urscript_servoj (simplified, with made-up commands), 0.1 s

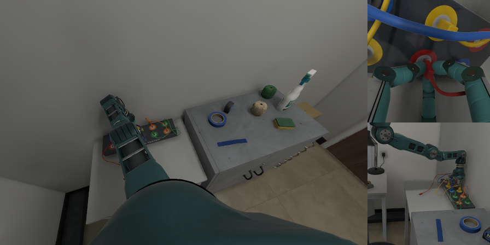R joints -22 61 27 -18 -95 -67, 618 232 72, 2 36 -93, 2 93 36, 9, tips 0 -13 152, 12 7 151, -11 6 151. Torso joints 652. Base. Camera 102 -18 740, 59 -14 -79, -23 -97 0
servoj([-0.3839, 1.0728, 0.4688, -0.3092, -1.6624, -1.1652])
rq_move(239)
set_thumb([0.000, -0.013, 0.152])
set_index([0.012, 0.007, 0.151])
set_middle([-0.011, 0.006, 0.151])
set_torso([0.652])
set_base([0.000, 0.000, 0.0000])

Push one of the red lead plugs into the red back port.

servoj([-0.3858, 1.0719, 0.4539, -0.3079, -1.6497, -1.1603])
rq_move(235)
set_thumb([0.000, 0.009, 0.139])
set_index([-0.013, -0.009, 0.132])
set_middle([0.014, -0.008, 0.132])
